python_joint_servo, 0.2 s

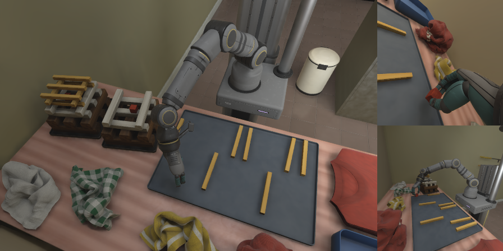R joints 29 43 14 72 27 45 -69, 613 -104 82, 0 0 -100, 85 53 0, 19, tips 13 23 104, 17 55 105, 3 54 105. Torso joints 536. Base. Camera 904 56 790, -56 -23 -80, -34 94 -3
arm.servo_j([0.506, 0.758, 0.246, 1.250, 0.477, 0.788, -1.196])
arm.gripper.move(0.019)
arm.move_thumb(0.013, 0.023, 0.104)
arm.move_index(0.017, 0.055, 0.105)
arm.move_middle(0.003, 0.054, 0.105)
torso.move(0.536)
base.move(0.000, 0.000, 0.000)

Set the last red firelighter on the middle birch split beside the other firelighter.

arm.servo_j([0.608, 0.649, 0.231, 1.279, 0.493, 0.887, -1.206])
arm.gripper.move(0.004)
arm.move_thumb(0.013, 0.034, 0.101)
arm.move_index(0.017, 0.049, 0.104)
arm.move_middle(0.003, 0.049, 0.103)
